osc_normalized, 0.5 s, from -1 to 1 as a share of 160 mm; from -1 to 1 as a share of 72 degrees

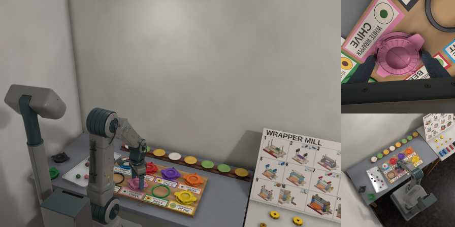R 353 -17 40, 0 0 -100, 66 75 0, 88. Base. Camera -743 -559 1071, 84 29 -46, 34 -94 3

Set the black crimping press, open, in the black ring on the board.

[0.031, 0.281, 0.274, -0.007, -0.001, 0.060, -0.60, 0.000, 0.000, 0.000]
